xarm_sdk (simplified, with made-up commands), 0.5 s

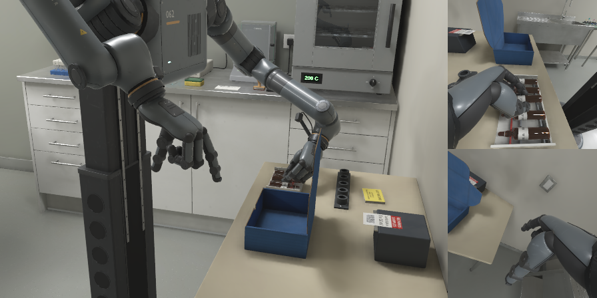R 353 -388 280, 0 0 -100, 100 0 0, 71, tips 17 -13 122, 29 105 124, 6 44 75, -13 40 67. L 346 226 25, -58 -24 -78, -45 89 6, 5, tips 17 -32 123, 25 -60 124, 6 -45 63, -14 -42 57. Base. Camera 757 -1067 613, -41 85 -35, 90 44 1
right.set_servo_cartesian([353.5, -388.4, 280.4, -180.0, -0.1, 89.9])
right.set_gripper_position(627)
right.move_thumb(16.8, -12.9, 121.8)
right.move_index(29.0, 104.9, 123.5)
right.move_middle(5.6, 43.9, 74.7)
right.move_ring(-13.1, 40.1, 66.5)
left.set_servo_cartesian([346.1, 226.3, 25.1, 175.5, -38.9, -150.5])
left.set_gripper_position(41)
left.move_thumb(16.9, -31.6, 123.2)
left.move_index(24.7, -60.5, 124.2)
left.move_middle(5.6, -45.0, 62.9)
left.move_ring(-13.5, -42.4, 56.5)
base.move(0.0, 0.0, 0.0)

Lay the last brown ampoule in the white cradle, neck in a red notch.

right.set_servo_cartesian([353.9, -388.3, 280.5, -180.0, -0.1, 89.9])
right.set_gripper_position(624)
right.move_thumb(16.8, -12.7, 121.9)
right.move_index(29.1, 104.9, 123.5)
right.move_middle(5.6, 43.9, 74.6)
right.move_ring(-13.0, 40.2, 66.4)
left.set_servo_cartesian([345.5, 226.4, 23.4, 175.6, -38.9, -150.5])
left.set_gripper_position(179)
left.move_thumb(14.6, -20.9, 123.6)
left.move_index(25.8, -70.7, 126.0)
left.move_middle(5.6, -45.0, 62.8)
left.move_ring(-13.4, -42.5, 56.5)
